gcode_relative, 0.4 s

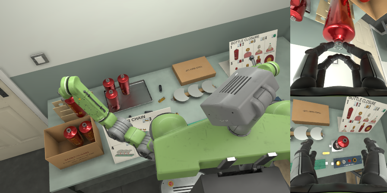R 553 -373 360, 64 -14 -75, 13 -95 29, 126, tips 18 -74 147, 18 74 147, -18 74 147, -18 -74 147. L 476 683 451, 49 42 -77, -65 76 -1, 18, tips 18 16 146, 18 -18 146, -18 -4 146, -18 6 146. Base. Camera -209 272 1297, 58 -1 -82, -9 -99 -6

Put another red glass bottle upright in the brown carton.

T2 G91 G1 X-59.7 Y87.3 Z-0.2 A0.3 B0.0 C9.2 S3.3
